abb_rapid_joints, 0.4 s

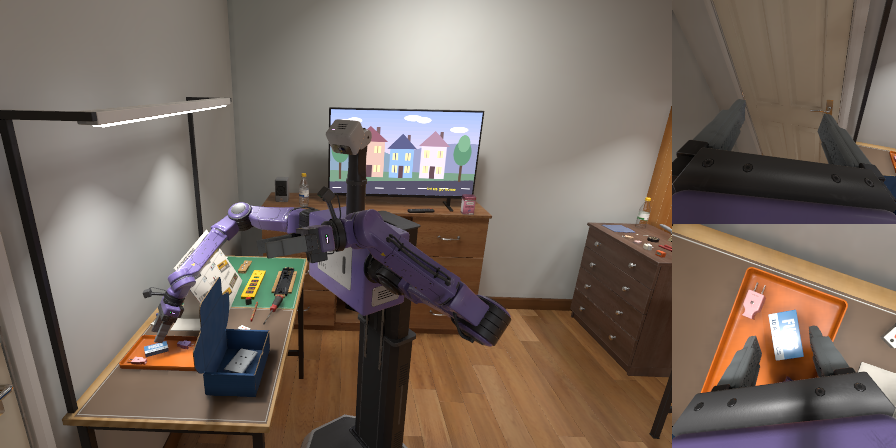R joints 94 54 58 86 59 47 36, 630 -348 851, 47 -3 -88, -6 -100 0, 62. L joints 138 93 84 129 56 57 4, 496 325 1385, 98 -19 -7, -20 -93 -30, 94. Torso joints 778. Base. Camera 790 1010 1687, -52 -79 -32, -84 55 2
T_ROB_R: MoveAbsJ [93.7,53.8,58.4,85.7,59.2,46.8,36.5], vmax, fine, tool0;
T_ROB_R: g_MoveTo 62.4;
T_ROB_L: MoveAbsJ [138.3,92.9,84.5,128.7,56.2,57.4,4.4], vmax, fine, tool0;
T_ROB_L: g_MoveTo 94.0;
Set_torso [778.5];
Set_base [0.0,0.0,0.0];

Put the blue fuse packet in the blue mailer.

T_ROB_R: MoveAbsJ [86.9,48.4,59.2,76.6,61.6,40.7,37.1], vmax, fine, tool0;
T_ROB_L: MoveAbsJ [138.4,92.9,84.5,128.7,56.2,57.5,4.4], vmax, fine, tool0;
Set_base [-0.2,0.0,0.0];
